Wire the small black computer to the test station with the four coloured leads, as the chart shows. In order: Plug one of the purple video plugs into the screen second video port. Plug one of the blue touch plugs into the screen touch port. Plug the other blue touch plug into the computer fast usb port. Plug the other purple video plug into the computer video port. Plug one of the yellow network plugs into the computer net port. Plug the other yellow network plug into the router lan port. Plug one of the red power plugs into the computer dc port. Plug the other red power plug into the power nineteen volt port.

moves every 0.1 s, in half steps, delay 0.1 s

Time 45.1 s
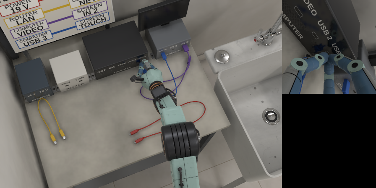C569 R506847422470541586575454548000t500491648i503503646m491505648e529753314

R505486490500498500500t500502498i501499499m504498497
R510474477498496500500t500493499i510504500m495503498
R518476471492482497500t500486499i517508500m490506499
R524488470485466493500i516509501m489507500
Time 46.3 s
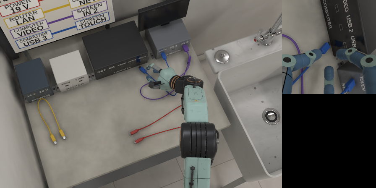C569 R514848412442560555538460583030t500477647i520512647m480511647e541751314

R487512513
R474524528500502498500
R468532532
R472534530500502500500
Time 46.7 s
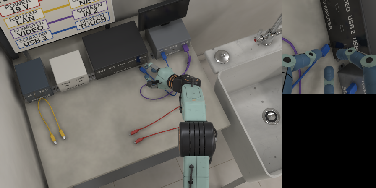C569 R511851415443560555539460583030t500477647i520512647m480512647e540754317

R481534519
R489532511500502500500
R496520504
hold
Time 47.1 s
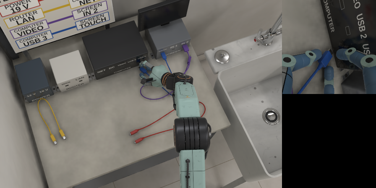C569 R507858420443561556540461583029t500478646i520512647m480512647e538761321

hold
Rt500497501m499499500
hold
R500502506500498498500t500496501
R499500510500496498500t500502501i496497500m503496500
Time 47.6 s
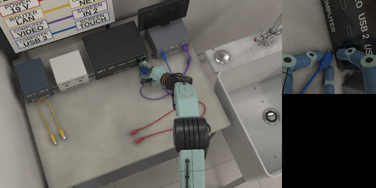C569 R506858420443560556540460583028t500479646i520512647m481512646e538761321

R499504508t500503501m504497500
R500508502t500504500i496498500
R502508500t500504500i495498500m504498500
R502508500t500499500i495498500m500499500
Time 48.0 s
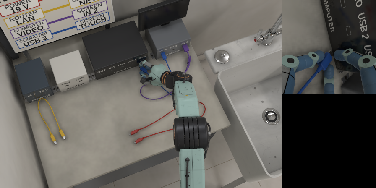C569 R506858421443561555538460583020t500483646i516509647m484510647e538762322

R502508500500500500500i496497500m499500500
Ri495497500
Ri495497500m499499500
Ri495497500
